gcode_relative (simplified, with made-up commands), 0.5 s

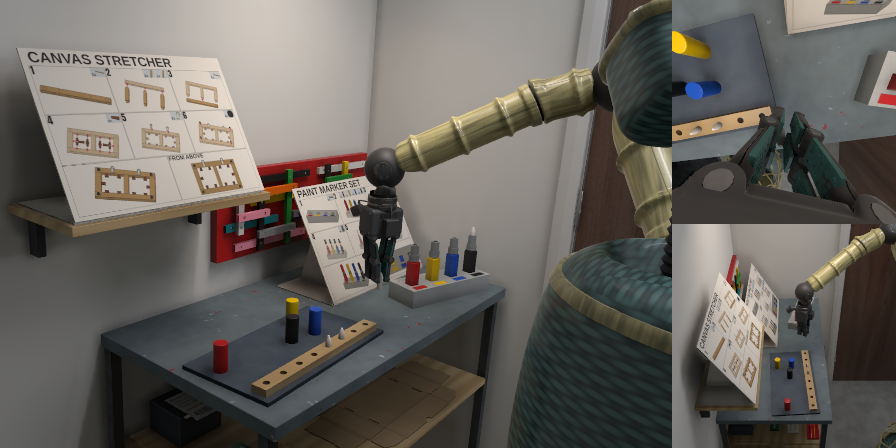R 717 -226 930, 0 0 -100, -25 -97 0, 11. Base. Camera -167 715 1368, 71 -65 -25, -66 -75 5

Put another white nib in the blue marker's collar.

G91 G1 X21.7 Y-116.6 Z37.4 A0.1 B0.0 C1.8 S0.0
